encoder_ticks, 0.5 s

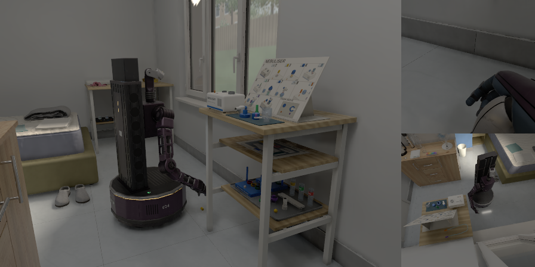R joints -17 22 -3 73 90 -28 -38, 320 -202 125, 6 57 -82, 99 -11 0, 30, tips 13 10 105, 13 69 105, 5 37 62, -8 34 56, -18 33 50. Torso joints 203. Base. Camera -696 -1675 1024, 55 80 -25, 82 -57 -1
1851,2297,2012,2880,3070,1724,1616,30,13,10,105,13,69,105,5,37,62,-8,34,56,-18,33,50,203,0,0,2048

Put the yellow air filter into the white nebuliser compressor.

1841,2306,2007,2907,3049,1730,1652,31,13,10,105,13,69,105,6,37,61,-8,34,55,-17,33,50,174,0,0,2048
